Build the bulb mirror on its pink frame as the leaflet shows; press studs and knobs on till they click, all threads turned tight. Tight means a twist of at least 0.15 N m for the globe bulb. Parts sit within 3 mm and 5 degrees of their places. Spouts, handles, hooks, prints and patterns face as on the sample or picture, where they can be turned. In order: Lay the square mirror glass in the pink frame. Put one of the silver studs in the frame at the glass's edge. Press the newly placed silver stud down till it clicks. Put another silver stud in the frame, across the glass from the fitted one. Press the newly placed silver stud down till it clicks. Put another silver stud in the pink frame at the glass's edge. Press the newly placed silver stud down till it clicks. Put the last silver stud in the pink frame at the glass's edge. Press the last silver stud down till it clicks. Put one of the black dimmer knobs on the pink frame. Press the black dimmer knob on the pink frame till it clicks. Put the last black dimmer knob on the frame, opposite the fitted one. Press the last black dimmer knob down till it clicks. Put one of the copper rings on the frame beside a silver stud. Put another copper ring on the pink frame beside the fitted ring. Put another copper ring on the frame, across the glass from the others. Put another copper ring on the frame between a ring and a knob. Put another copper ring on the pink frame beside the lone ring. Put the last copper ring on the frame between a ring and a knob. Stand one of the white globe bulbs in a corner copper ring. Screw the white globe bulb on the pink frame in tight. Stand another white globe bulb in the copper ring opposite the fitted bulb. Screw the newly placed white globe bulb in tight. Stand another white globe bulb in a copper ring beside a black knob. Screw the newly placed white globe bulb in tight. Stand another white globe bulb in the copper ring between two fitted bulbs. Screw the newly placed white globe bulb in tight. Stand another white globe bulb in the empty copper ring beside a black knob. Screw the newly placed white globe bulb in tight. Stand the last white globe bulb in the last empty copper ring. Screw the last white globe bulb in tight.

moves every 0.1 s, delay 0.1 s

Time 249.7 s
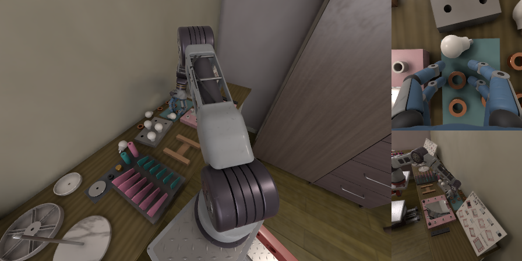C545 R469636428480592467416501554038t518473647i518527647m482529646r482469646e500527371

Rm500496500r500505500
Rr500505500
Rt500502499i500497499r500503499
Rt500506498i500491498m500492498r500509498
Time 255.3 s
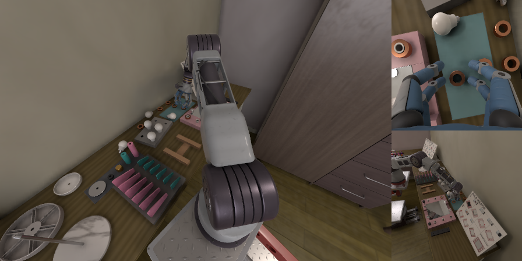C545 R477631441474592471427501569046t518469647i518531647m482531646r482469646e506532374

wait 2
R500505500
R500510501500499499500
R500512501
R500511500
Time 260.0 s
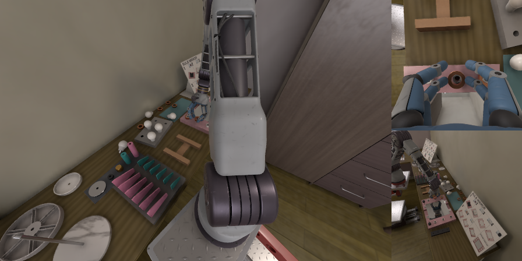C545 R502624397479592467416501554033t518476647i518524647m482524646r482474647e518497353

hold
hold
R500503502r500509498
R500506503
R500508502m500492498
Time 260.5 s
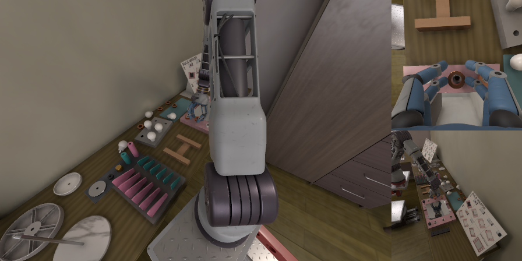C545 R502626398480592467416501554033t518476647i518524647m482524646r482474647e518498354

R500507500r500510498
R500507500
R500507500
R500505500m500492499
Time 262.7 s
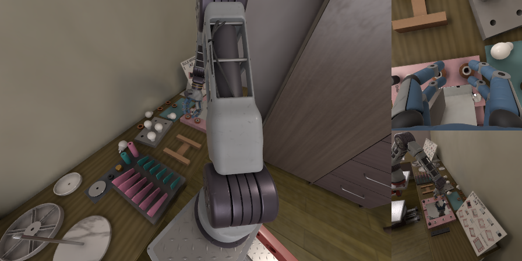C545 R487625415476593473430503571045t518469647i518531647m482531647r482470646e512504358

R459504547501519500500
R460504547501519500500
R460504547501520501500
R461504546501519502500
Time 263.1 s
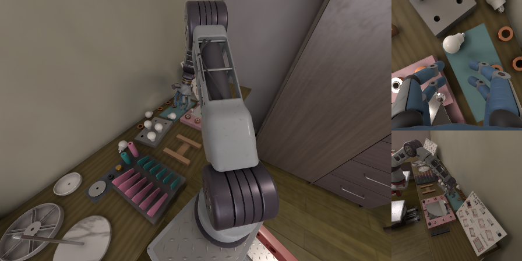C545 R472626433471593480450503587045t518469647i518531647m482531647r482470646e505517366

R465504542501517503500
R470505536501515503500
R481509523501510502500
R492513510
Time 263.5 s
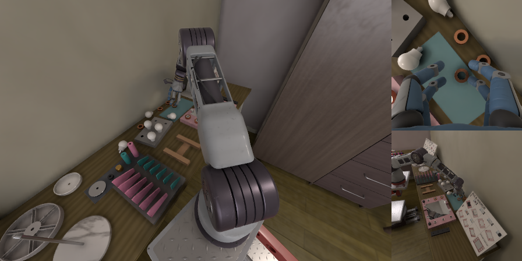C545 R459629448465593487469501595045t518469647i518531647m482531647r482470646e500530372

R498509503501501501500
hold
R501500500
hold
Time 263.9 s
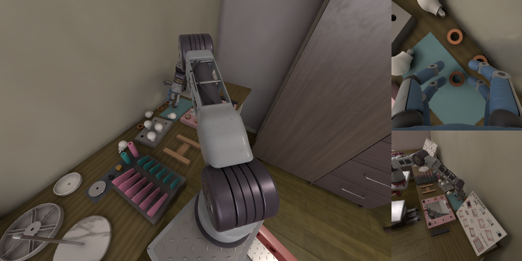C545 R458631449464592488470500595045t518469647i518531647m482531647r482470646e500532373

hold
hold
R501505500
R501510500
R501512500500501500500
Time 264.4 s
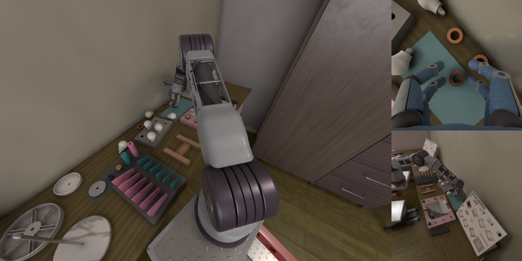C545 R459633449464592488470500595045t518469647i518531647m482531647r482470646e500533373

R500510500
R500506500
hold
hold
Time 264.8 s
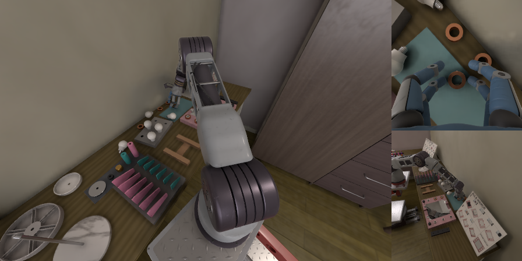C545 R459636449463592489471500596045t518469647i518531647m482531647r482470646e500534374

R500501500t500504500i500496500m500496500r500503500
Rt500506500i500495500m500495500r500505500
Ri500495500m500495500
Rt500502500i500498500m500498500r500501500
Rt500507498i500490498m500489498r500509498
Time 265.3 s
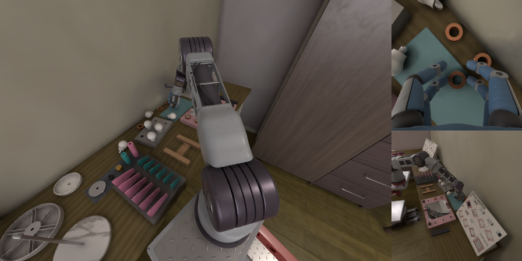C545 R459636449463592489471500596035t518475647i518526647m482528647r482474646e500534374

Rt500512496i500483495m500481495r500517495
Rt500512496i500483494m500480494r500518495
Rt500495502i500506502m500499500r500500501
Ri500512504m500499500
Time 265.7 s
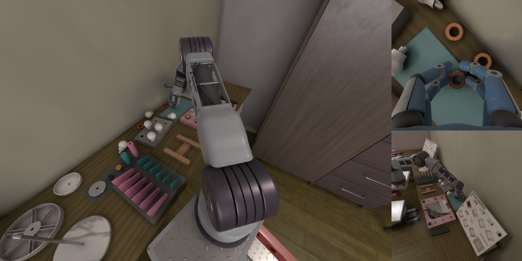C545 R459636449464592489471500596018t518482645i518516644m482526647r482475646e500534374

hold
hold
Rt500499500m500497500
hold
R500499500m500496499r500501500
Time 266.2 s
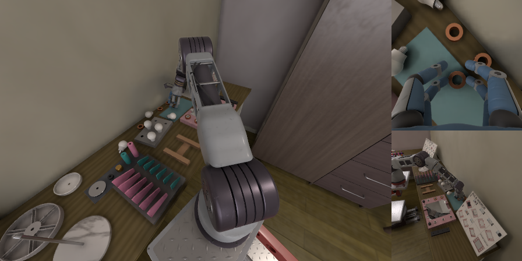C545 R459636449464592489471500596032t518476647i518524647m482526647r482475647e500534374

R501490500
R504478501m500496499
R517465505500502499500r500503500
R532459510500505499500m500496499r500503499
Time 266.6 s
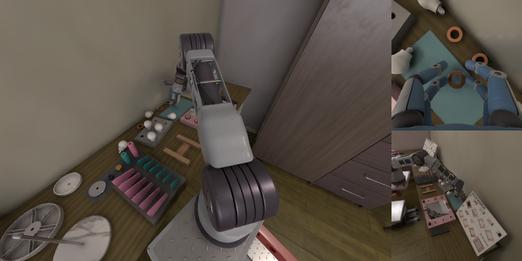C545 R462627450464593489472500596033t518476647i518524647m482525647r482473647e502529372

R547465514500508500500r500504499
R557477517500509500500
R563488519500510500500r500504499
R564496519500510500500r500505499
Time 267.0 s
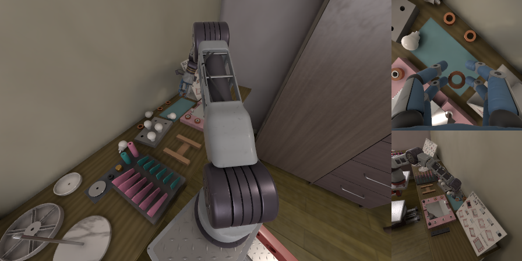C545 R485616457463593495485500599033t518476647i518524647m482525647r482474647e515525372

R565502519499510500500
R564505519500510500500m500495500
R559510517500510500500
R550514515500508500500m500495499r500506498
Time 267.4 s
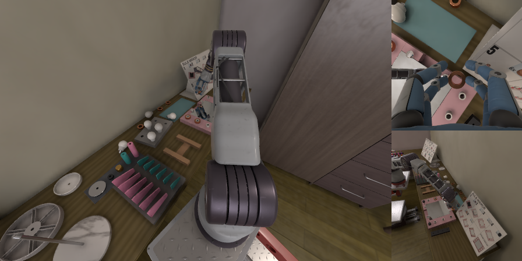C545 R513618465462593500500501600033t518476647i518524647m482525647r482474647e529532375

R532517510500505500500
R514517504
R503511501
hold
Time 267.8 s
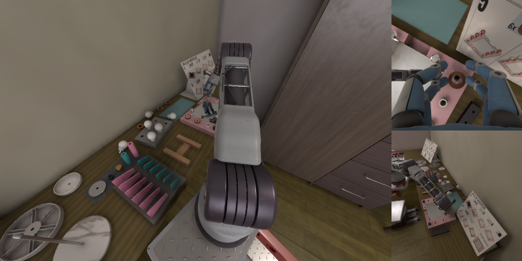C545 R522625468462592501505501600033t518476647i518524647m482526647r482475646e534539377

Rm500494498r500506499
hold
hold
hold
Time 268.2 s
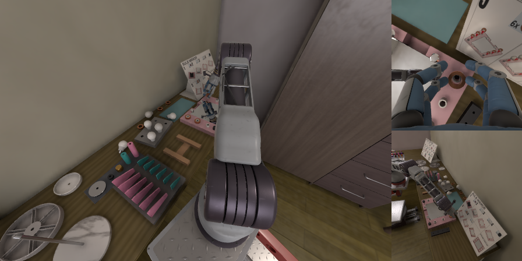C545 R522625468462593501505501600033t518476647i518524647m482525647r482474647e534539377

R500503500m500494498r500507498
R500506500
R500508500
R500508500
